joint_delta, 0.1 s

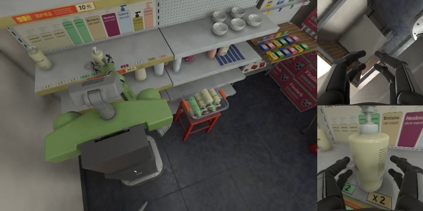R joints -30 -28 84 95 13 -85 120, 542 8 1104, 94 30 -18, 31 -95 0, 95, tips 18 -55 146, 18 55 146, -18 55 147, -18 -55 147. L joints 1 -26 26 32 113 144 -107, -66 235 467, -97 14 -19, 4 -71 -71, 20, tips 18 18 146, 18 -18 147, -18 -18 147, -18 18 147. Torso joints 525. Base. Camera -298 -112 1863, 44 -16 -88, -34 -94 0

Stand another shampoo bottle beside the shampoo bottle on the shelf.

R406542488461308461616501t500500500i500500500m500500500r500500500 L500500500500500500500499t500500500i500501500m500500500r500500500 B500500500
